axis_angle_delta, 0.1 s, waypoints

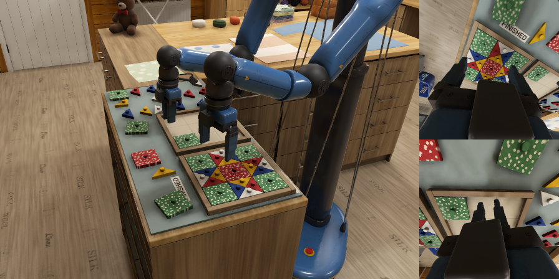R 545 -244 951, 2 -1 -100, -11 -99 1, 23. L 632 118 1052, 0 0 -100, 0 -100 0, 94. Base. Camera 1186 752 1610, -54 -65 -54, -77 63 2

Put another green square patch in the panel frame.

right position: 0.2 -6.2 0.1; rotation: -0.49 0.00 -0.87 0.5
left position: 0.0 0.0 0.0
base: 0.0 0.0 0.0
